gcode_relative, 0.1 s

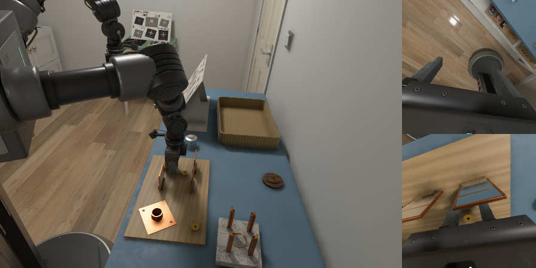R 532 -68 28, 0 0 -100, 50 87 0, 36. L 413 365 232, 0 0 -100, 0 -100 0, 110. Base. Camera 307 -737 667, 36 74 -56, 92 -40 7

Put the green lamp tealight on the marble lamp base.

T1 G91 G1 X-0.2 Y0.0 Z5.1 A0.0 B0.0 C0.0 S28.0
